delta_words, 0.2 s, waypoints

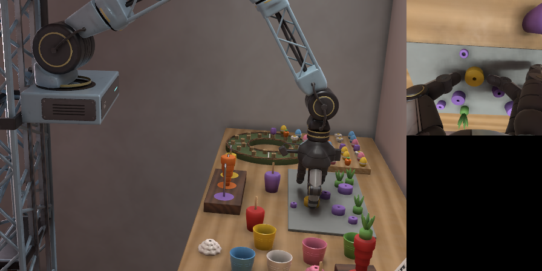R 325 608 1417, 0 100 0, 14 0 99, 53, tips 0 -40 164, 30 120 161, 0 37 165, -30 122 159. Base. Camera 636, 1 29 96, 100 -3 0

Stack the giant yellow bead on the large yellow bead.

R down 10 tipaway 0 close 4t500501498i500505495m500496495r500503498
